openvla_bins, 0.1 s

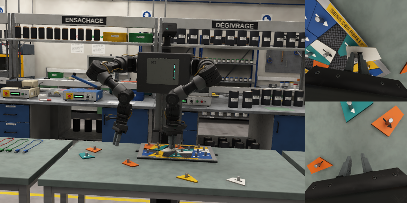R -214 244 1923, -25 97 -1, -45 -11 89, 28. L 111 256 1892, -3 99 14, -85 5 -53, 13. Base. Camera 581, 4 -99 -14

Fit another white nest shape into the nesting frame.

115 128 123 127 125 131 66 119 127 135 127 156 133 1 128 128 128
